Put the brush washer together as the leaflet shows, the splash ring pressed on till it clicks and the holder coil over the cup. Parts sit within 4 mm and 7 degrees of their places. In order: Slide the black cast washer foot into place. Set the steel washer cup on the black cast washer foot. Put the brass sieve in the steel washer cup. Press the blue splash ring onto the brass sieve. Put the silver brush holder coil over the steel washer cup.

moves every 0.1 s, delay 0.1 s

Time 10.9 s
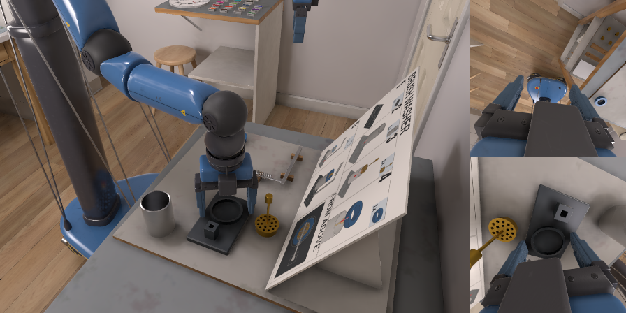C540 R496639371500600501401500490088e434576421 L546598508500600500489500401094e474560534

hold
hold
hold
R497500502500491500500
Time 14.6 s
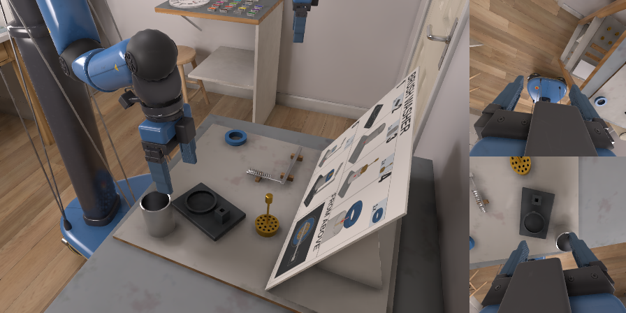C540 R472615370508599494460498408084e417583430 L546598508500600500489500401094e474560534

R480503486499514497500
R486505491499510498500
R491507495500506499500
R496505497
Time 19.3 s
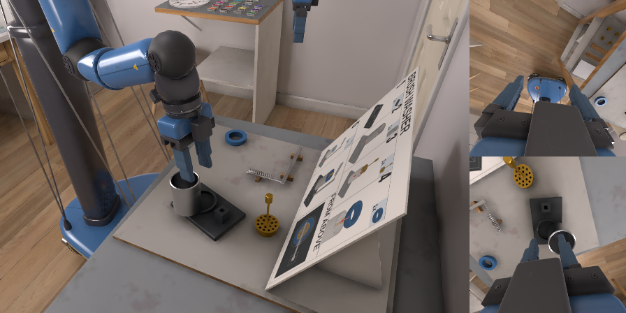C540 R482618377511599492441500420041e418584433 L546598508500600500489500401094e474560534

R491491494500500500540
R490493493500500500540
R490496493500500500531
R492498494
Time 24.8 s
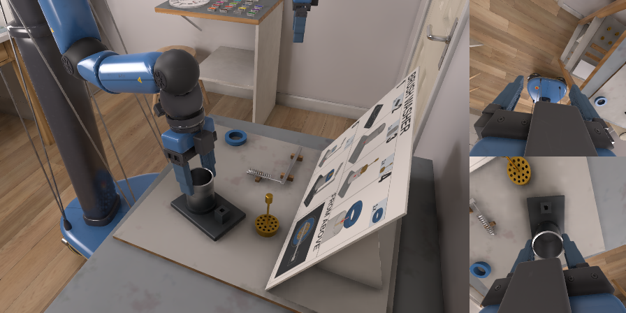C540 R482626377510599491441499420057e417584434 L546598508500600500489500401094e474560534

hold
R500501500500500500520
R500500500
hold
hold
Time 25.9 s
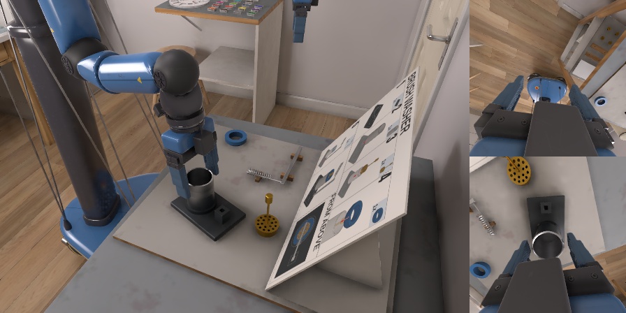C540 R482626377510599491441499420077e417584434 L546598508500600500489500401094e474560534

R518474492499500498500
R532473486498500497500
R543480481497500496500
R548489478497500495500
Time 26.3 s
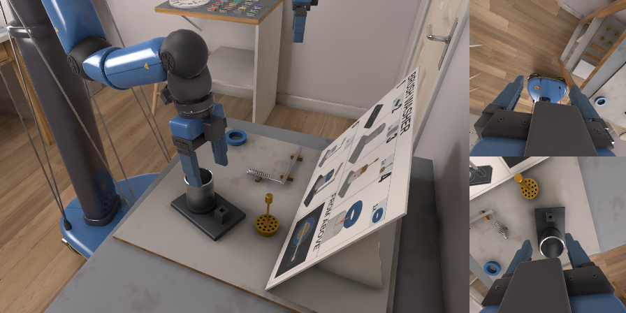C540 R490616374513599489440499420061e424582429 L546598509500600500489500401094e474560534

R548494478497500495500
R544496480497500495500
R532500486498500496500
R519504492498500497500
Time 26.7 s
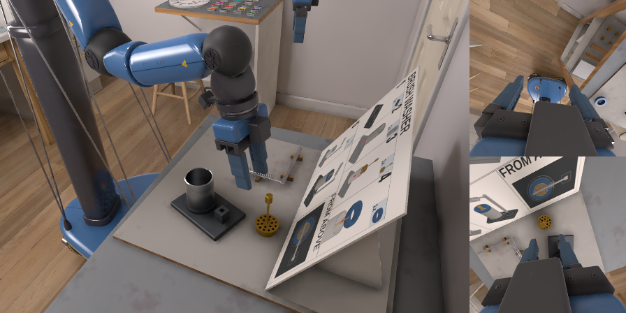C540 R511613365520597485440500420043e437574420 L546598508500600500489500401094e474560534

R508503497
hold
R500500500
hold
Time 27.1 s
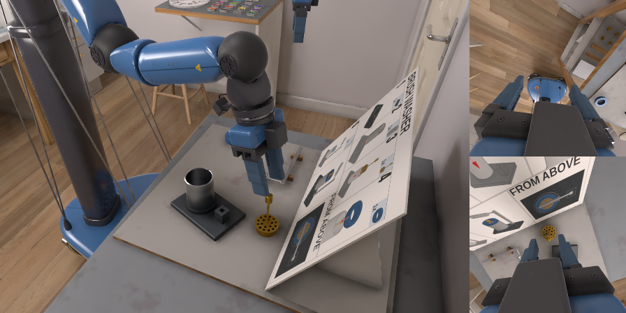C540 R516613363522596484440500420043e440572419 L546598508500600500489500401094e474560534

R500502500
R499508500
R499515500
R499519500
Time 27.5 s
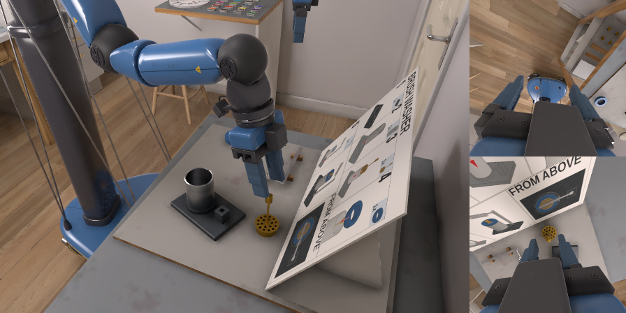C540 R516615363522596484440500420043e440573419 L546598508500600500489500401094e474560534

R500518500
R500512500
R500505500500500500460
R500502500500500500460
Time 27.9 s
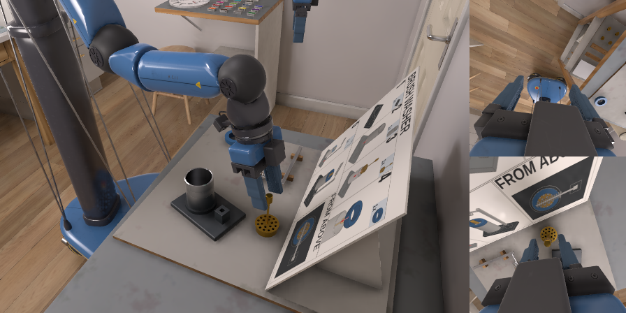C540 R516623363522596484440500420043e439573420 L546598508500600500489500401094e474560534

R500501500500500500460
R499500500500500500466
hold
hold
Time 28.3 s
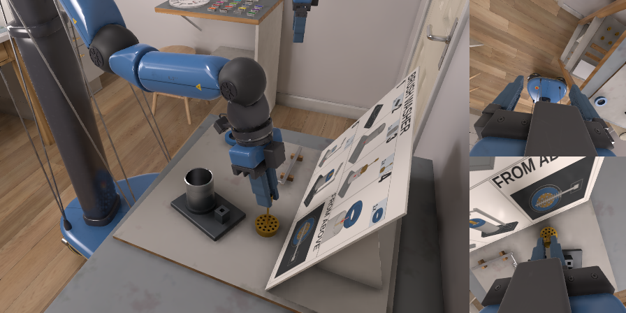C540 R516623362522596484440500420013e439573420 L546598508500600500489500401094e474560534

hold
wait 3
R498491501
R495481502
R487471506499500499500
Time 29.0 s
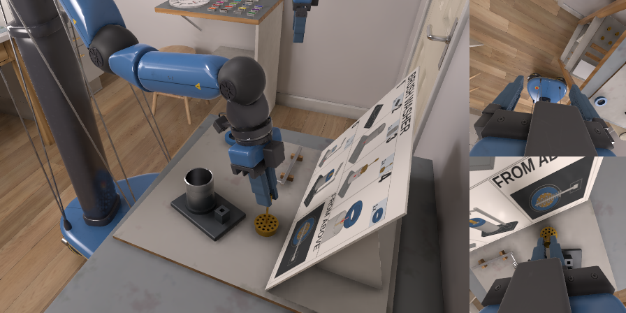C540 R516622363522596484440500420013e439573420 L546598508500600500489500401094e474560534

R478465510498500498500
R470464513497500497500
R465466515497500496500
R463467516497500496500
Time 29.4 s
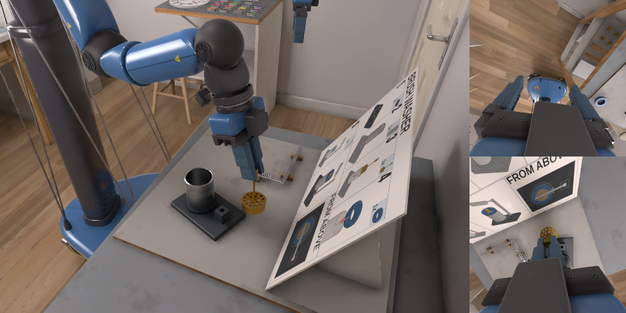C540 R507608366525595481440499420013e432578424 L546598508500600500489500401094e474560534

R463469516497500497500
R464474516
R466482515
R474497512502500502500
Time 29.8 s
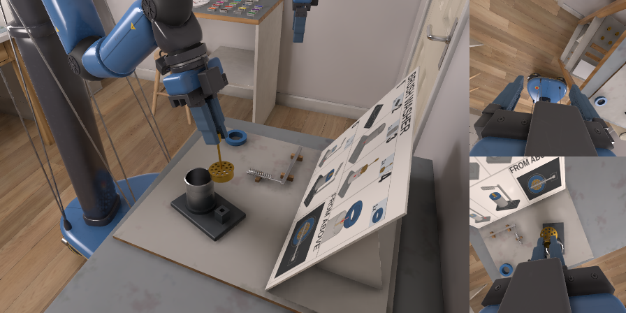C540 R491594373530593477440499420013e422582431 L546598508500600500489500401094e474560534

R483512508504500505500
R491518504505500506500
R496517502505500505500
R499510501
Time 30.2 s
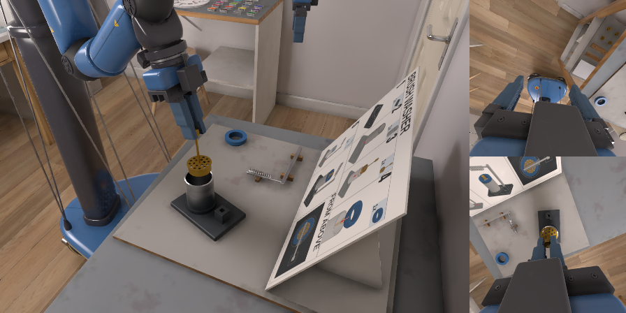C540 R482597377524595482441500420013e418584433 L546598509500600500489500401094e474560534

hold
hold
hold
hold
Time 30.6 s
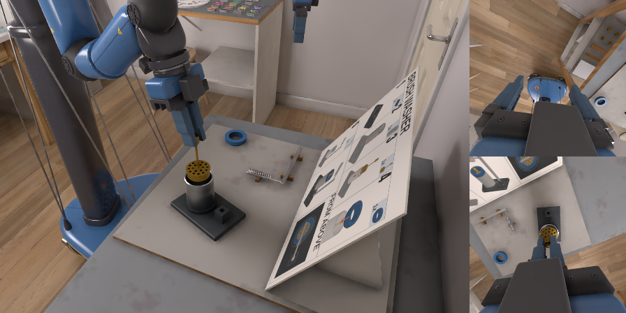C540 R482600377522596484441500420013e418584433 L546598508500600500489500401094e474560534

R500500500
hold
hold
hold
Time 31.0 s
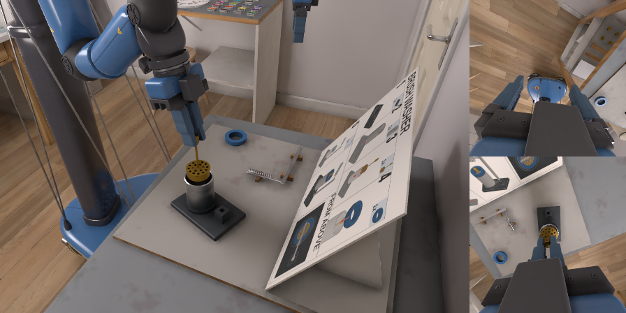C540 R482600377522596484441500420013e418584433 L546598508500600500489500401094e474560534

R500508500
R500517500
R500525500
R500530500
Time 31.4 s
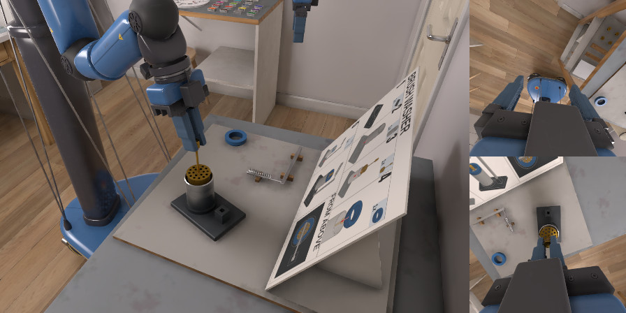C540 R482604377522596484441500420013e416584434 L546598508500600500489500401094e474560534

R500529500
R500523500
R499517501
R499511501
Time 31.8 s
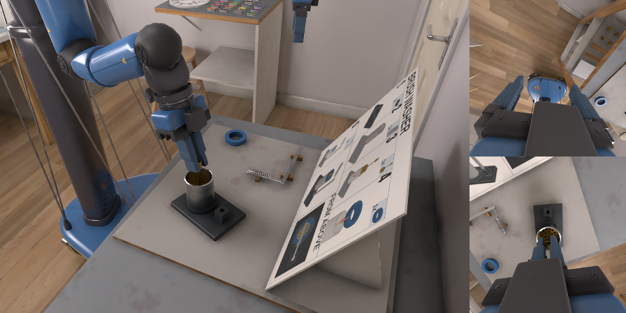C540 R482616377522596484441500420013e413585437 L546598508500600500489500401094e474560534

R500505500
R500501500
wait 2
R500500500500500500519
hold
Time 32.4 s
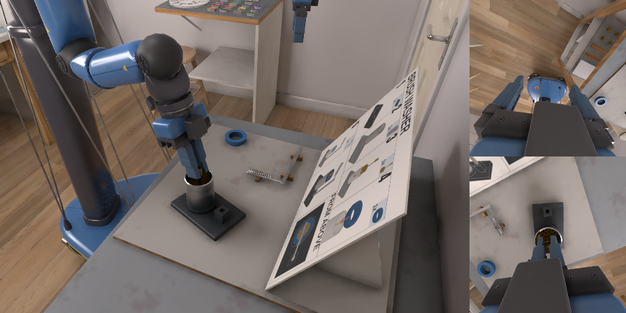C540 R482619377522596484441500420013e412585438 L546598508500600500489500401094e474560534

R500499500
hold
hold
hold
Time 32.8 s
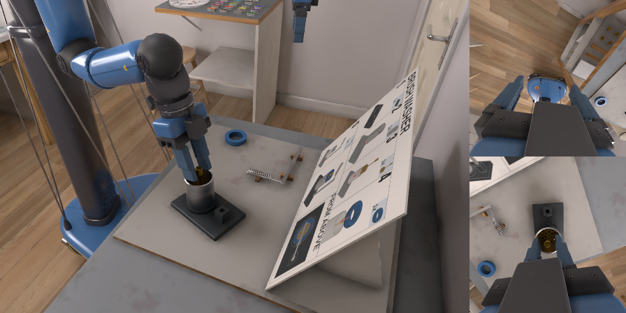C540 R482619377522596484441500420032e412585438 L546598508500600500489500401094e474560534

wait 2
R500491501
R501481503500500500540
R504475511500500501540
R507476522501500501540
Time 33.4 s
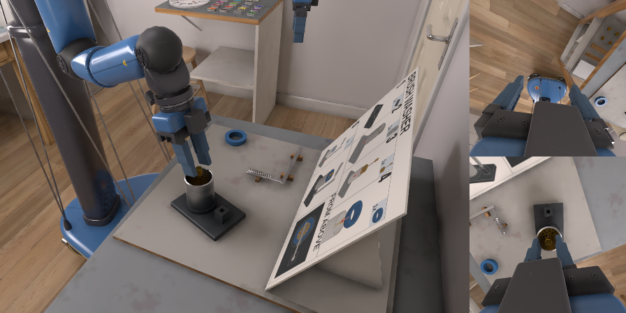C540 R483615378522596484441500420032e413585438 L546598508500600500489500401094e474560534

R511490534502500502540
R513506543502500503538
R514515547502500503500
R515519548502500502500
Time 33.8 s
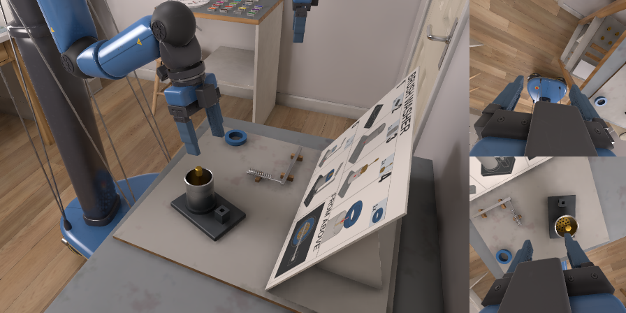C540 R487611392519597485441500420073e414585440 L546598508500600500489500401094e474560534

R515520548503500502500
R514520547503500502500
R514521547503500502500
R515521547502500502500
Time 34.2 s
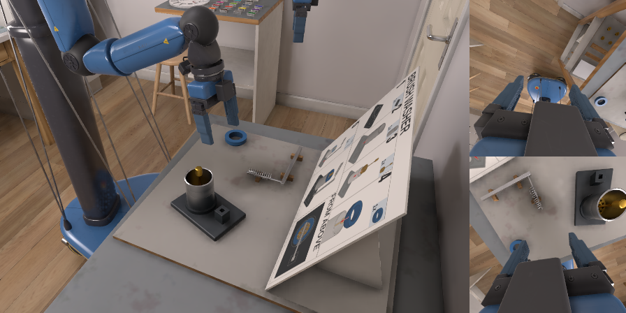C540 R493620413515598488440500420082e412586445 L546598508500600500489500401094e474560534

R515520545502500502500
R513519541503500502500
R509517529
R505514517501499501500
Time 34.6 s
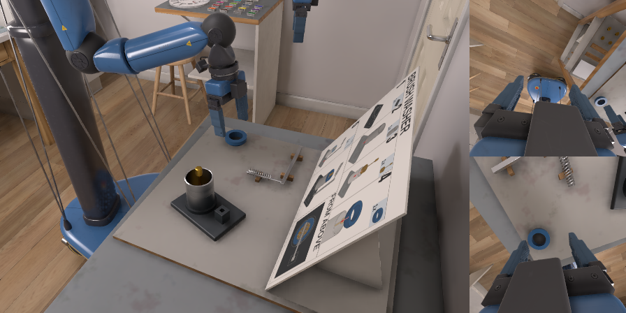C540 R499629433512599491440500420082e414586447 L546598508500600500489500401094e474560534

R503508507
hold
hold
hold
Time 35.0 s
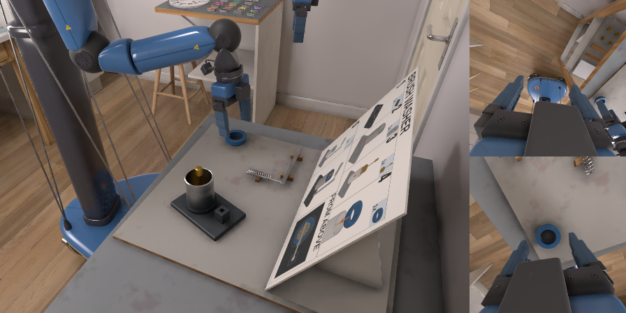C540 R501633438511599491441499420082e415586447 L546598508500600500489500401094e474560534

R499506500
R500513500
R500515500
R500514500
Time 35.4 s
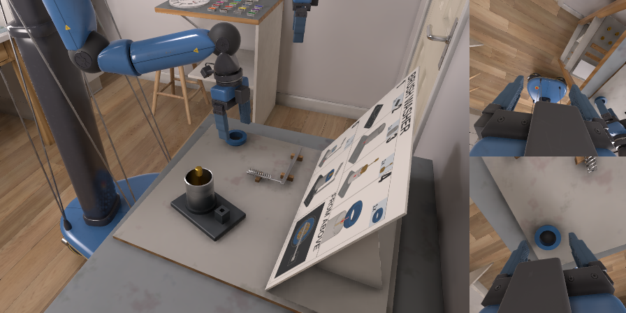C540 R500636438511599492441500420082e415586447 L546598508500600500489500401094e474560534

R499509500
R500504500500500500460
R500502500
R500501500
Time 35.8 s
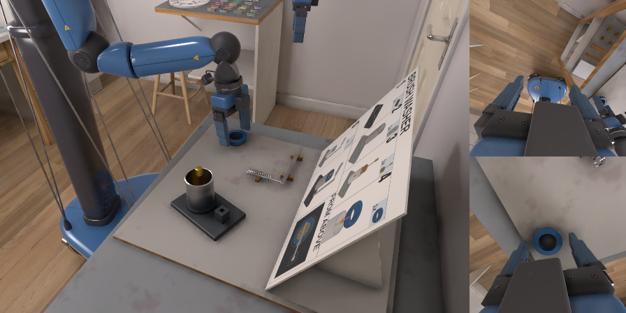C540 R500640437511599492441500420082e414586447 L546598508500600500489500401094e474560534

hold
hold
hold
hold
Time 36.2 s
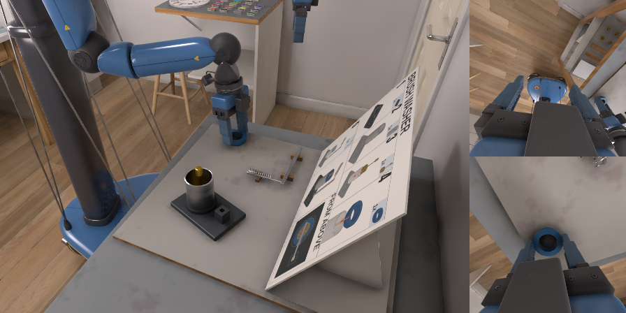C540 R501640437511599492441500420056e414586447 L546598508500600500489500401094e474560534

R499491499
R498481496
R496471487
R493466477
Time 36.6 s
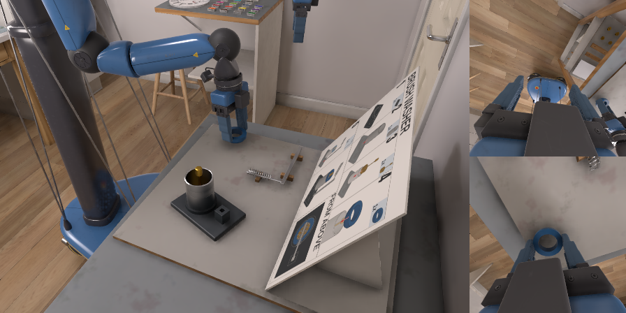C540 R500636437511599492441500419056e414586447 L546598508500600500489500401094e474560534

R489469466499500499500
R487474458
R485478454
R485480453499500499500
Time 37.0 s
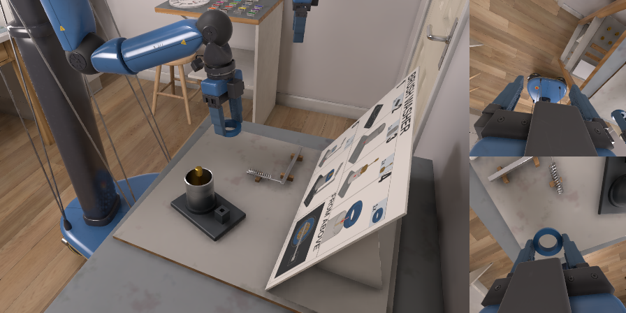C540 R496623423512599491441500419056e414586445 L546598508500600500489500401094e474560534

R486481452
R486481452498501500500
R485482453498501500500
R485483453499500499500
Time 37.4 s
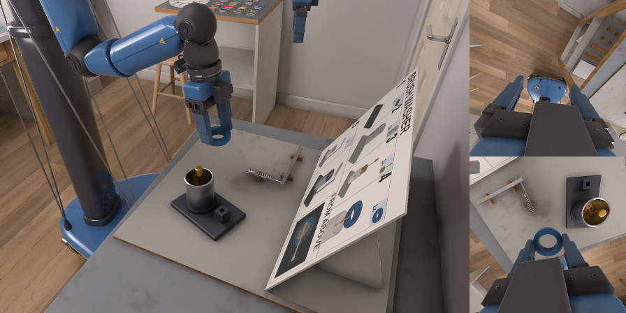C540 R490614401513599490440500420056e415585441 L546598508500600500489500401094e474560534

R486487456
R487494460
R490505471500500501500
R494515483501500502500
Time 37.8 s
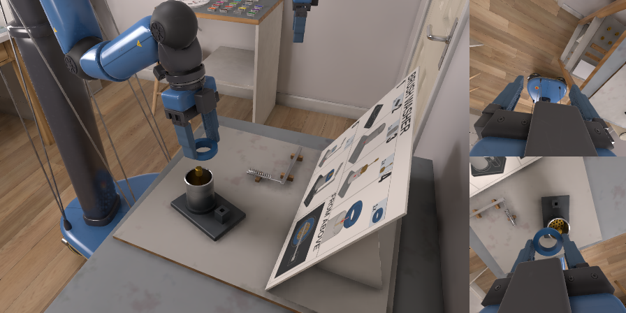C540 R484609382514598490440501420056e419584434 L546598508500600500489500401094e474560534

R497519492501500502500
R499517498501500502500
R499511501
hold
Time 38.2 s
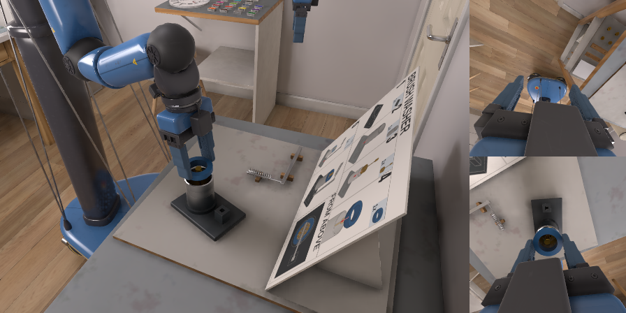C540 R482616377511599492441500420056e419583432 L546598508500600500489500401094e474560534

R500500500
hold
hold
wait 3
R500501500
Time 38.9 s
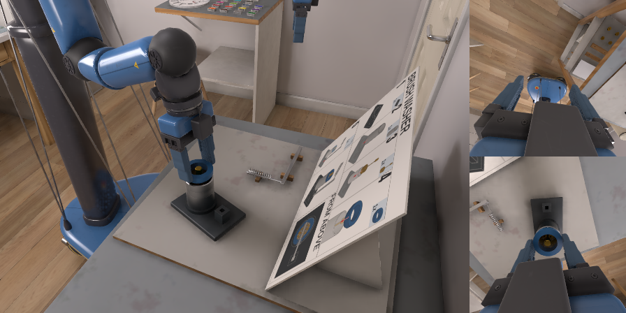C540 R482617377511599492441500420056e419583432 L546598508500600500489500401094e474560534

R500503500
R500504500
R500505500
R500505500
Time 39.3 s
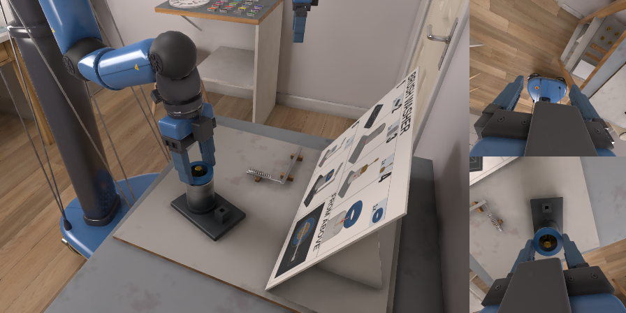C540 R482619377511599492441500420056e419584433 L546598508500600500489500401094e474560534

R499505500
R499505500
R499507500
R500510500
